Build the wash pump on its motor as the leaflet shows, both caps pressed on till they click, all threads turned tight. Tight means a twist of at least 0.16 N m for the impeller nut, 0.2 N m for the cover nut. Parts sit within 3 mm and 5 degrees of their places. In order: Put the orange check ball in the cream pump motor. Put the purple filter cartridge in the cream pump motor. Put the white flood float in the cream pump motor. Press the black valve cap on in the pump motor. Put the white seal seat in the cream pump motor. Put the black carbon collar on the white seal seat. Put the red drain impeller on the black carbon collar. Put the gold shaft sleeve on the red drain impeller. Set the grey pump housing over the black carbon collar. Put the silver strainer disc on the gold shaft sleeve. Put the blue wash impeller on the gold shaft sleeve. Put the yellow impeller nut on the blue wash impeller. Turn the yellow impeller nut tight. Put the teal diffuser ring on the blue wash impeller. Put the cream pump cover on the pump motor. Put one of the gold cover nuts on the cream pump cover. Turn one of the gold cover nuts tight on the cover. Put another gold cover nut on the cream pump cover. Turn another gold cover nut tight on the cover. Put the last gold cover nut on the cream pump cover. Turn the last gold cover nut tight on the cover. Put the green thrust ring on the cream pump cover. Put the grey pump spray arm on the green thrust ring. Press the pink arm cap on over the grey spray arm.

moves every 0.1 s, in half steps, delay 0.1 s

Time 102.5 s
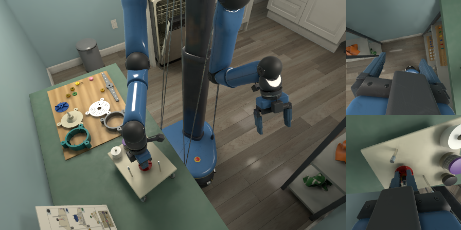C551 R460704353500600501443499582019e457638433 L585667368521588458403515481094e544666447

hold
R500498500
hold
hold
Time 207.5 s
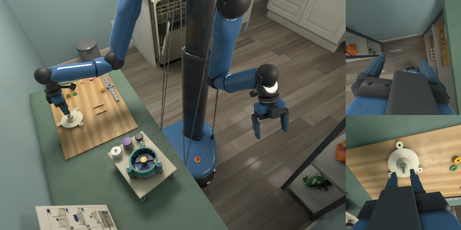C551 R353709433500600500451500587036e419664476 L585674368521588458403515481094e544674447

hold
R500512500
R502522501
R501526503
R499526502
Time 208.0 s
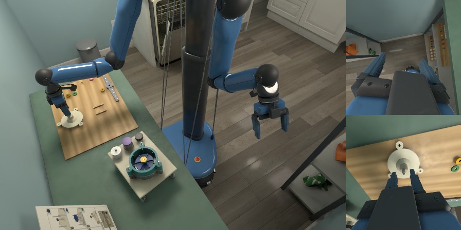C551 R353712433500600500451500587036e420664476 L585674368521588458403515481094e544674447

R500526500
R500526500
R500526500
R500524500
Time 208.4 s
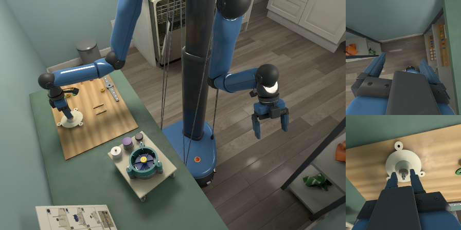C551 R353718433500600500451500587036e420664477 L585674368521588458403515481094e544674447

R500522500
R500520500
R500510500
hold
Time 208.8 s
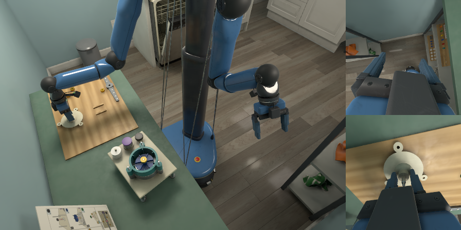C551 R353723433500600500451500587036e420664477 L585674368521588458403515481094e544674447

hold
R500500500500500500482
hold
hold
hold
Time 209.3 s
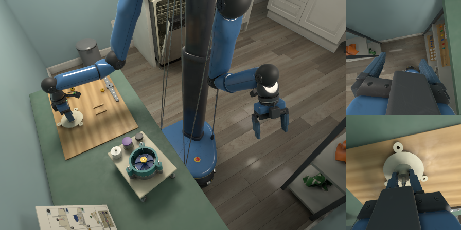C551 R353723433500600500451500587027e420664477 L585674368521588458403515481094e544674447

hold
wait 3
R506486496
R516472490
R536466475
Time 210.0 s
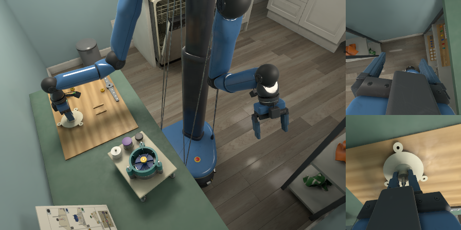C551 R354721432500600500451500587028e421665477 L585674368521588458403515481094e544674447

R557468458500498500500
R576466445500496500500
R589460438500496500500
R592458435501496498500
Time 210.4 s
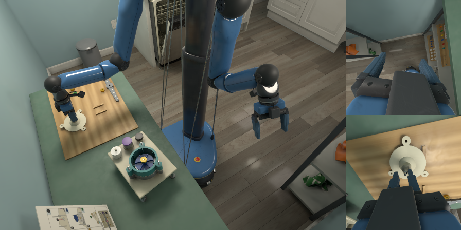C551 R368713422499600500450500586019e428667474 L585674368522588458403515481094e544674447

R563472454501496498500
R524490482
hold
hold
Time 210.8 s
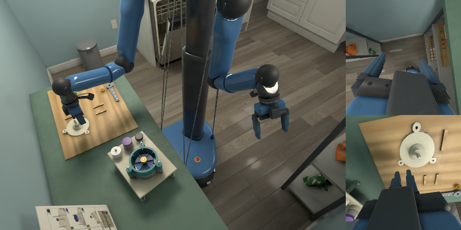C551 R379708414500600500448500585018e431667473 L585675368521588458403515481094e544674447

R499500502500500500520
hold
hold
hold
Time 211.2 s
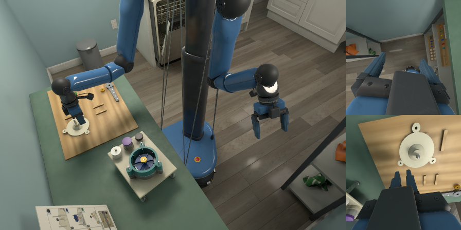C551 R378708415500600500448500585019e431667473 L585674368521588458403515481094e544674447

hold
hold
hold
hold
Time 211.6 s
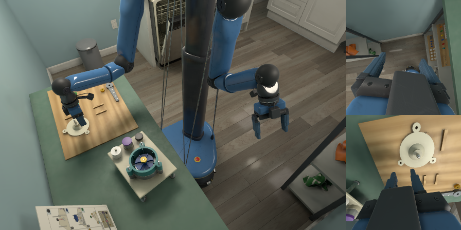C551 R378708415500600500448500585038e431667473 L585674368521588458403515481094e544674447

hold
R495488502
R487482505
R467492513500506500500
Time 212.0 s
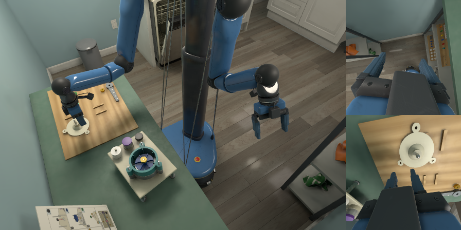C551 R378707415500600500448500585038e430667472 L585674368521588458403515481094e544674447

R450504521500510500500
R448510522500508500500
R456510519500506500500
R470510512500506500500
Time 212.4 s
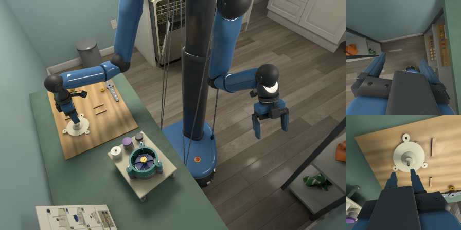C551 R368708419500600500453500588038e425665472 L585674368521588458403515481094e544674447

R486512507
R496508505
R499502502
hold
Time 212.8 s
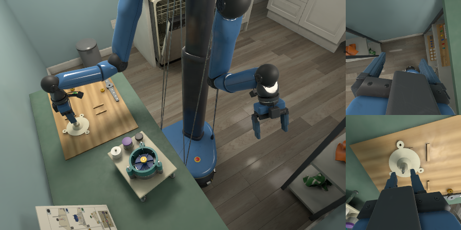C551 R365710421500600500455500589038e424665472 L585674368521588458403515481094e544674447

hold
hold
R501506498506500505500
R501512498512500508500
R501518498510500507500
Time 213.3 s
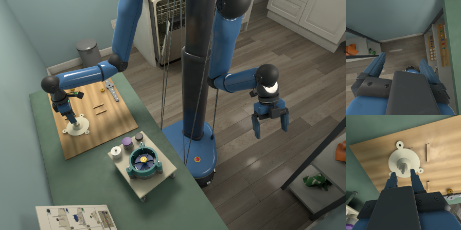C551 R365711420498600504455496589038e424665471 L585674368521588458403515481094e544674447

R501524498507500503500
R501528503
R498528504
R498528504
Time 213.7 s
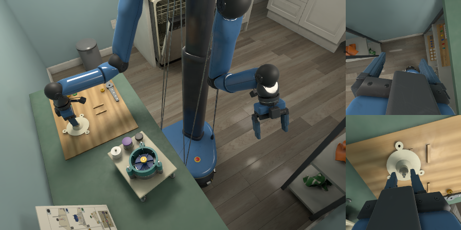C551 R365716420496600508455491589038e425665471 L585674368521588458403515481094e544674447

R499528502
R499526502
R501522503
R499512502
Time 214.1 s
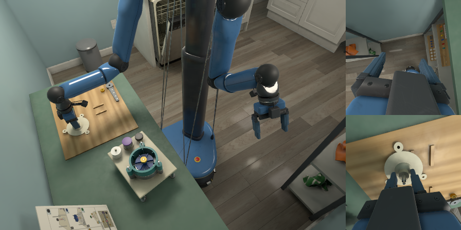C551 R364722421496600508455491589038e425665471 L585674368521588458403515481094e544674447

hold
hold
R500498500499500502480
hold
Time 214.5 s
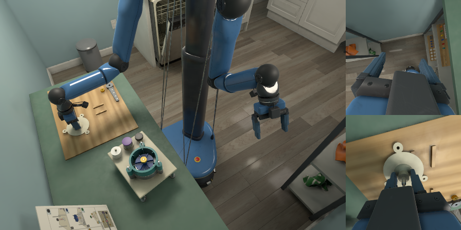C551 R364723421495600508455491589038e425665471 L585674368521588458403515481094e544674447

hold
hold
hold
hold
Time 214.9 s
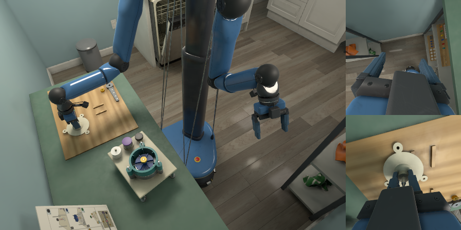C551 R364723421495600508455491589027e425665471 L585674368521588458403515481094e544674447

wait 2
R503484499
R509468495
R523462484501498498500
R541462473
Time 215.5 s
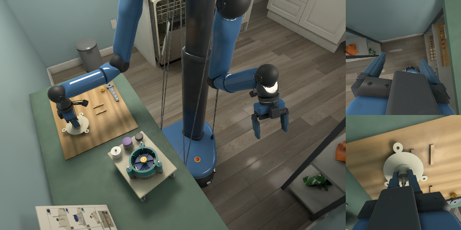C551 R367718419495600508454491589027e426665471 L584674368522588458403515481094e544674447

R562458456498496499500
R581456445498494499500
R590452440498494499500
R593450437496494498500
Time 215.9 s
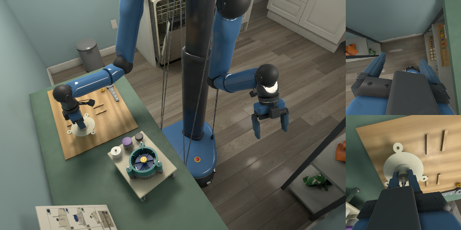C551 R383709408495600506451492587027e432666468 L585674368522588458403515481094e544674447

R592450435492494498500
R591450432488492501500
R592450430486492502500
R594450431484494501500
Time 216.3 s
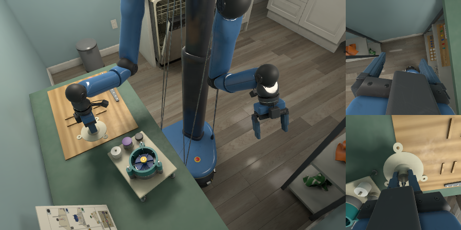C551 R403698393494600499446498584027e438665463 L585674368522588458403515481094e544674447

R593452433484494501500
R593452433485494500500
R596452432486494498500
R596454432487494499500
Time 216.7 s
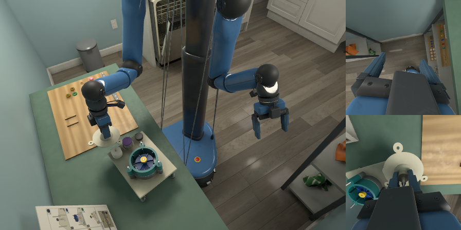C551 R427686377494599486442508581027e444663457 L585674368522588458403515481094e544674447

R597462433493494497500
R599472434501492494500
R598484437510492493500
R591494443515494496500
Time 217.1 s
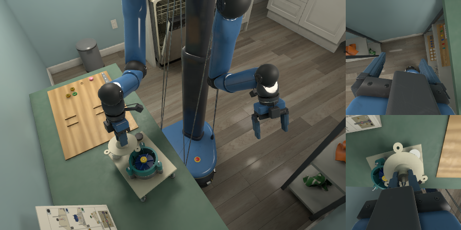C551 R449681362498599489438507578027e451656444 L585674368522588458403515481094e544674447

R577502452515494496500
R562504463514496498500
R540508477511498501500
R521510488506498501500
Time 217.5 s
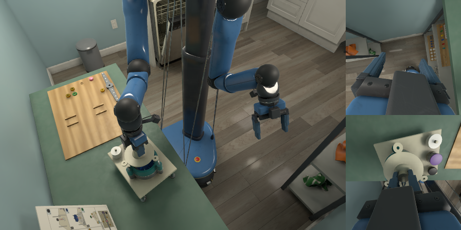C551 R461683355499600499436500577027e457646433 L585675368521588458403515481094e544674447

hold
R500500500
hold
R499500502
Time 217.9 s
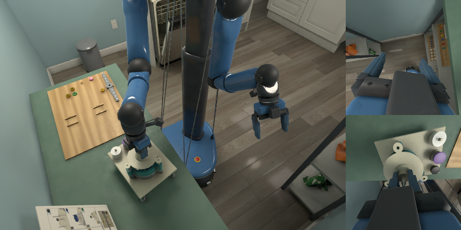C551 R461683354499600499436500577027e458645432 L585674368521588458403515481094e544674447

hold
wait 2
R500502500
R500506500
R500508500
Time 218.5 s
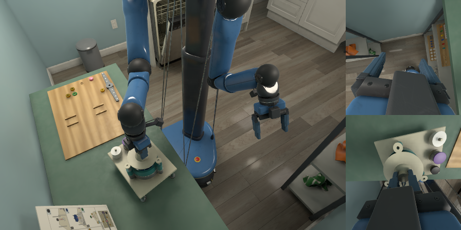C551 R461684354499600499436500577027e458645432 L585674368521588458403515481094e544674447

R499510502
R500510500
R500508500
R502508501
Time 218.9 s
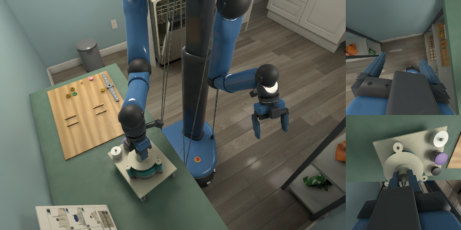C551 R461687354499600500436500577027e458646433 L585674368521588458403515481094e544674447

R501508503
R500508500
R500508500
R500510500
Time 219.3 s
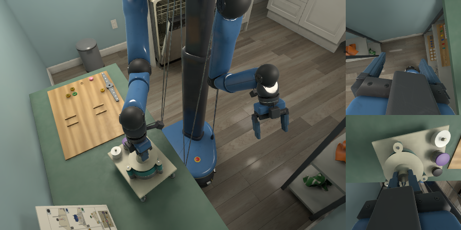C551 R461689355499600500436500577027e458646433 L585674368521588458403515481094e544674447

R500510500
R500506500
R499502502
hold
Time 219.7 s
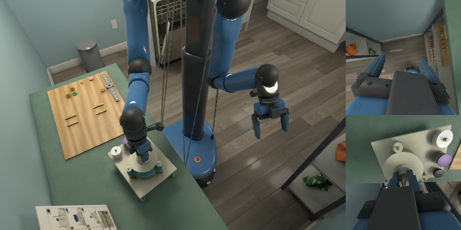C551 R461690355499600499436500577027e458646433 L585674368521588458403515481094e544674447

hold
R500502500500500500510
R500502500500500500507
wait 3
R500500500
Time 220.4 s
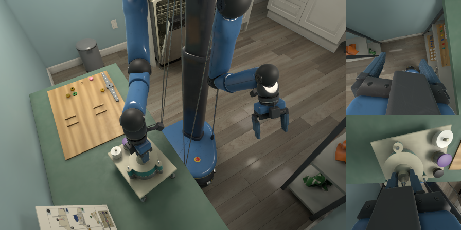C551 R461691354499600500436500577034e458646433 L585674368521588458403515481094e544674447

hold
hold
R500482500498500499500
R500466500496500498500
R500454500492500498500
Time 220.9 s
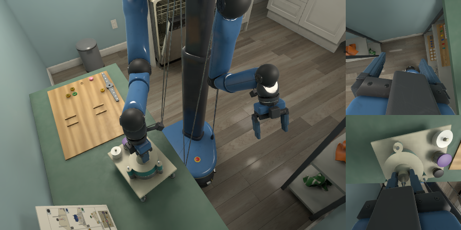C551 R461688354499600498436501577034e457646433 L585674368521588458403515481094e544674447

R498450499489500499500
R493452506487500500500
R482460514485496500500
R460478534484490501500
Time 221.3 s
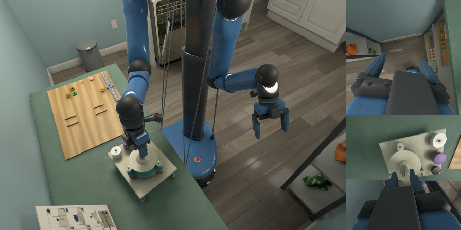C551 R460678355500599489436508576034e456649437 L585675368521588458403515481094e544674447

R437498555485486504500
R423516570488484507500
R415526579492484507500
R413532583496482509500
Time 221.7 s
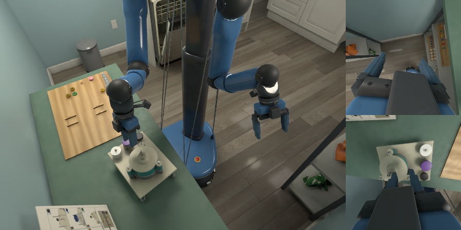C551 R446678368498598478428514568034e450661452 L585674368521588458403515481094e544674447

R414532581499482511500
R414532581504482511500
R414532581507480510500
R415532584507478510500
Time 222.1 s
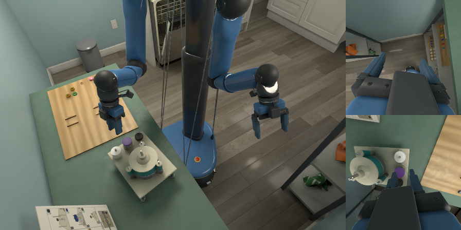C551 R425686388494597478417507555034e446668468 L585674368521588458403515481094e544674447

R415532584509476509500
R413534583511476510500
R412534585512476508500
R414532586513476506500
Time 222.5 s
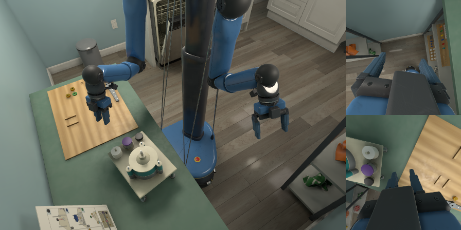C551 R408692404492598482409500541034e444671479 L585674368521588458403515481094e544674447

R416532585515474505500
R415532584514474502500
R414532586514474498500
R416532586514474498500
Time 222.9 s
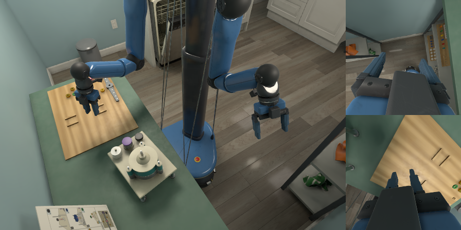C551 R390699423493599490403496522034e441672484 L585674368521588458403515481094e544674447

R415532584513474495500
R415532584511474494500
R415532584509474495500
R415530584506476496500
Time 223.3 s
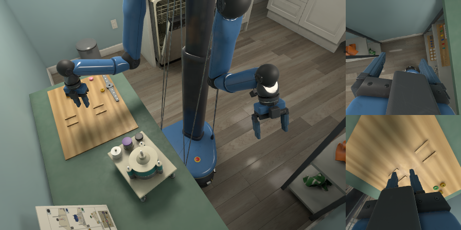C551 R369707444499600498400499499034e434671486 L585674368521588458403515481094e544674447

R415530584503478499500
R413532583502478501500
R414532581502478501500
R417528578501482503500
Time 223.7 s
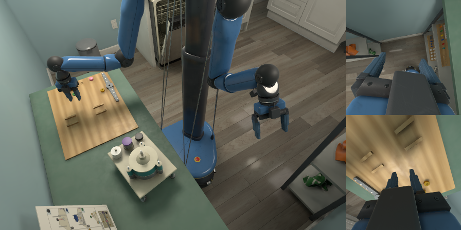C551 R353713460501600499401501484034e424668488 L585674368521588458403515481094e544674447

R423526575501484503500
R433524564502486501500
R445520552502490501500
R464518534
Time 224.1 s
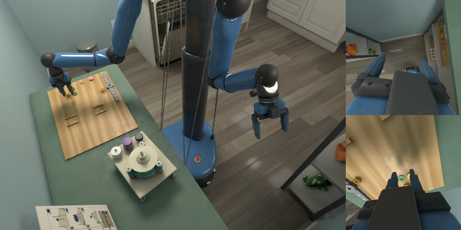C551 R337718475501600500404501473034e414664491 L585674368521588458403515481094e544674447

R481516518501498503500
R492508507
R499502502500498500500
hold
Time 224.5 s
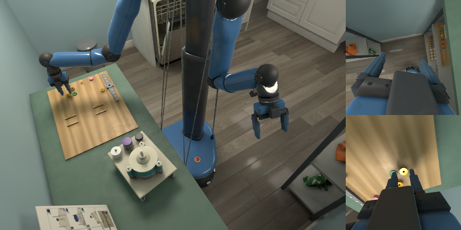C551 R334721479500600500404500471034e412664492 L585674368521588458403515481094e544674447

hold
hold
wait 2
R500500500500510500500
R500500500500520500500
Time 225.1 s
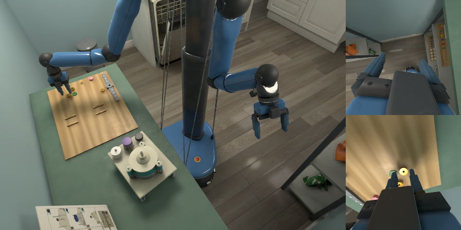C551 R334721479500600500404500472034e412664492 L585674368521588458403515481094e544674447

R499502502500532500500
R499502502500542500500
R500502500500552500500
R500504500500556500500
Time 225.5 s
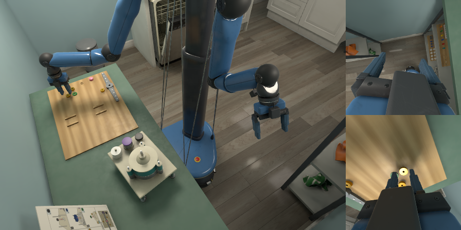C551 R333722479500600500400500499034e412663492 L585674368521588458403515481094e544674447

R500504500500554500500
R499504502500548500500
R499504502500540500500
R500504500500530500500
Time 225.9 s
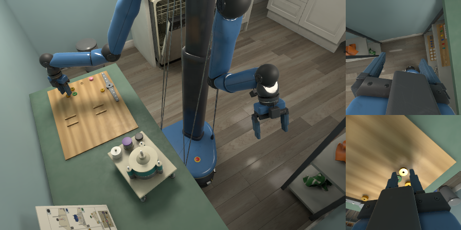C551 R333723479500600500409500540034e412663492 L585674368521588458403515481094e544674447

R500512500500516500500
R500520500500506500500
R500524500
R500520500
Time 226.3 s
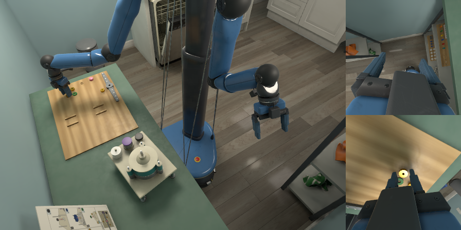C551 R333726479500600500412500548034e412663492 L585674368521588458403515481094e544674447

R500512500
R500504500500500500481
hold
hold
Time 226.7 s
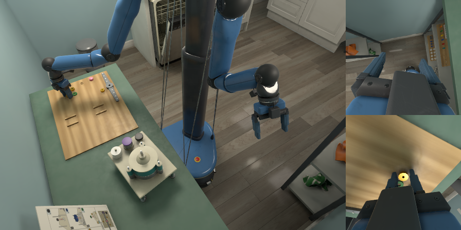C551 R333729479500600500412500548034e412663492 L585674368521588458403515481094e544674447

hold
hold
hold
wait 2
R504484495
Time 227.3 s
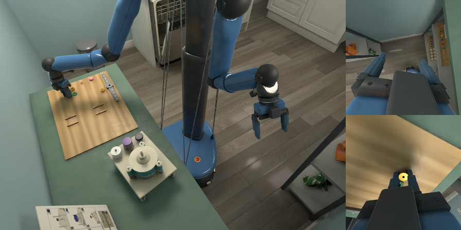C551 R333729479500600500412500548025e412663492 L585674368521588458403515481094e544674447

R510468489
R525470474500492500500
R541478455500484500500
R558478432500478500500
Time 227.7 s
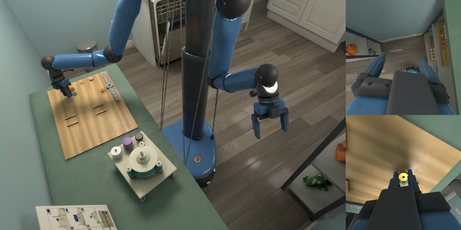C551 R338723473500600500409500542025e417666490 L585674368522588458403515481094e544674447

R572474417500474500500
R579474411500468500500
R580474409501466498500
R580474409499464497500
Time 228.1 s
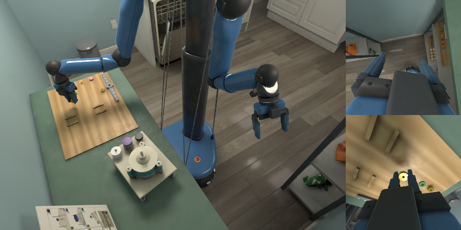C551 R355717454499600501402499520025e427669486 L585674368522588458403515481094e544674447

R580472409499460497500
R581472407499458497500
R579472407498458499500
R581474407500456500500
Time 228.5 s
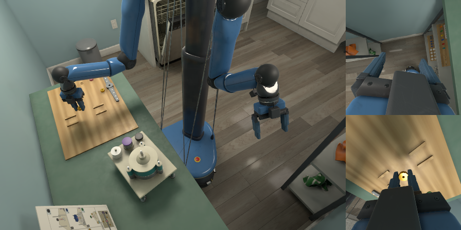C551 R375710431499600500401499485025e434670482 L585674368522588458403515481094e544674447

R581474407500454500500
R579472407498454499500
R579472407499454497500
R579472407498454499500
